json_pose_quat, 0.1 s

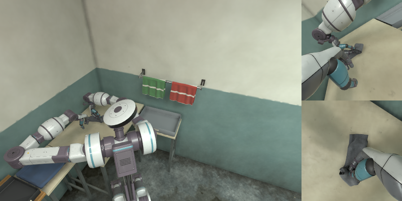R 746 157 844, -60 -62 -50, 34 37 -87, 0, tips 22 58 151, 29 77 154, 6 72 153. L 576 298 921, 0 0 -100, -89 46 0, 44, tips 22 -26 153, 30 -90 155, 6 -91 154. Base. Camera -735 39 2093, 77 -24 -59, -30 -95 1
{"right": {"position": [0.746, 0.157, 0.844], "rotation": [0.192, -0.320, -0.805, 0.461], "gripper": 0.000, "thumb": [0.022, 0.058, 0.151], "index": [0.029, 0.077, 0.154], "middle": [0.006, 0.072, 0.153]}, "left": {"position": [0.576, 0.298, 0.921], "rotation": [0.001, -0.518, 0.856, 0.002], "gripper": 0.044, "thumb": [0.022, -0.026, 0.153], "index": [0.030, -0.090, 0.155], "middle": [0.006, -0.091, 0.154]}, "base": [0.000, 0.000, 0.000]}

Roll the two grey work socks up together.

{"right": {"position": [0.750, 0.161, 0.838], "rotation": [0.187, -0.305, -0.801, 0.480], "thumb": [0.024, 0.076, 0.143], "index": [0.029, 0.062, 0.149], "middle": [0.006, 0.069, 0.151]}, "left": {"position": [0.576, 0.297, 0.921], "rotation": [0.001, -0.517, 0.856, 0.001], "thumb": [0.021, -0.026, 0.153], "index": [0.030, -0.091, 0.155]}}
